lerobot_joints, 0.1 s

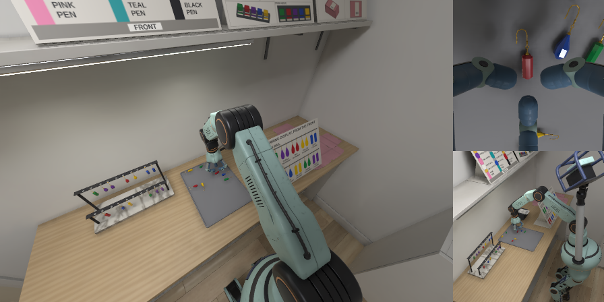R joints 6 49 78 -5 51 -163, 554 -85 43, -10 -7 -99, -94 34 7, 24, tips 0 -20 132, 17 10 133, -18 10 133. Torso joints 284. Base. Camera 42 167 739, 61 -38 -70, -53 -85 0
{"j1.pos": 6.4, "j2.pos": 49.0, "j3.pos": 78.2, "j4.pos": -4.7, "j5.pos": 50.9, "j6.pos": -163.3, "grip.pos": 17, "thumb_x.pos": 0.0, "thumb_y.pos": -19.8, "thumb_z.pos": 132.5, "index_x.pos": 17.2, "index_y.pos": 10.1, "index_z.pos": 132.8, "middle_x.pos": -17.6, "middle_y.pos": 9.8, "middle_z.pos": 132.9, "t1.pos": 284.5, "forward.pos": 0.0, "left.pos": 0.0, "turn_left.pos": 0.0}

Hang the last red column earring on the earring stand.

{"j1.pos": 6.3, "j2.pos": 49.1, "j3.pos": 78.5, "j4.pos": -4.7, "j5.pos": 50.5, "j6.pos": -163.0, "grip.pos": 17, "thumb_x.pos": 0.0, "thumb_y.pos": -19.2, "thumb_z.pos": 132.6, "index_x.pos": 17.3, "index_y.pos": 10.7, "index_z.pos": 132.8, "middle_x.pos": -17.6, "middle_y.pos": 9.7, "middle_z.pos": 133.0, "t1.pos": 284.4, "forward.pos": 0.1, "left.pos": 0.0, "turn_left.pos": 0.0}
